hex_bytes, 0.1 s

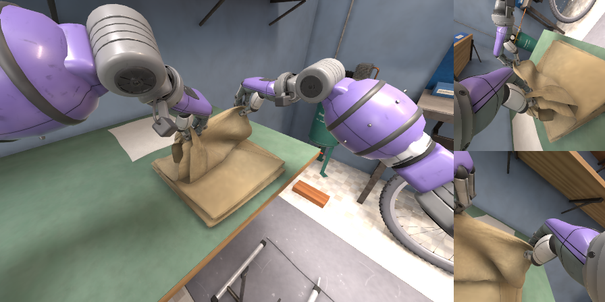R 42 204 490, -35 87 36, -54 -50 68, 1, tips 17 44 122, 20 61 126, 5 59 126, -12 53 122. L -90 204 358, -34 87 36, -73 0 -69, 0, tips 20 -46 122, 24 -61 127, 4 -53 125, -13 -51 122. Base. Head -8 35. Camera 351, 0 57 82, 100 0 0

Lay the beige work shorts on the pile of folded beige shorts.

7FB7CE80F800800800FFF80080080080080080080080080080080080083380A8007E07EC7F0FFF800800800800800800800800800800800800800800800800800
